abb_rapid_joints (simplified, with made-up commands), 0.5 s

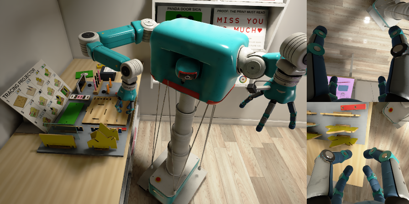R joints 80 40 -74 116 79 -97 8, 387 -128 278, 13 -16 -98, 12 98 -14, 32, tips 0 -23 123, 23 0 123, 0 23 123, -23 0 123. L joints 11 110 18 128 -57 99 -45, 265 391 463, 0 0 -100, 0 -100 0, 126, tips 0 73 123, 73 0 123, 0 -73 123, -73 0 123. Torso joints 601. Base. Camera 829 377 862, -61 -47 -63, -62 78 2
T_ROB_R: MoveAbsJ [80.1,40.4,-74.1,116.1,78.9,-96.7,7.5], v10, fine, tool0;
T_ROB_R: g_MoveTo 32.4;
T_ROB_R: Set_thumb [0.0,-23.2,122.8];
T_ROB_R: Set_index [22.6,0.0,123.1];
T_ROB_R: Set_middle [0.0,22.6,123.1];
T_ROB_R: Set_ring [-22.6,0.0,123.1];
T_ROB_L: MoveAbsJ [11.2,109.5,17.5,127.6,-56.8,98.9,-45.1], v10, fine, tool0;
T_ROB_L: g_MoveTo 126.1;
T_ROB_L: Set_thumb [0.0,72.7,123.1];
T_ROB_L: Set_index [72.8,0.0,123.1];
T_ROB_L: Set_middle [0.0,-72.8,123.1];
T_ROB_L: Set_ring [-72.8,0.0,123.1];
Set_torso [601.3];
Set_base [0.0,0.0,0.0];

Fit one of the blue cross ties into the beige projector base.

T_ROB_R: MoveAbsJ [67.0,48.5,-82.0,116.7,63.9,-86.2,0.8], v300, fine, tool0;
T_ROB_R: g_MoveTo 32.0;
T_ROB_R: Set_thumb [0.0,-23.1,122.8];
T_ROB_R: Set_index [22.2,0.0,123.5];
T_ROB_R: Set_middle [0.0,22.2,123.5];
T_ROB_R: Set_ring [-22.2,0.0,123.5];
